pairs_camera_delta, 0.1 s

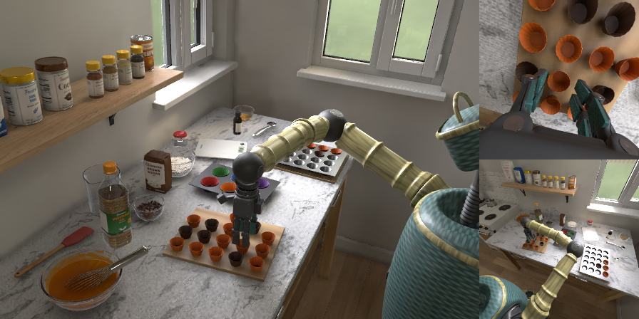R 14 225 1341, -4 88 48, 32 -44 84, 52. Base. Camera 913, 4 -88 -48

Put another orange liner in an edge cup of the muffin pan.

position x=-2 y=+4 z=+2 rotation rx=-0.4 ry=-0.2 rz=+0.0 | base forward=+0 left=+0 turn_left=+0.0
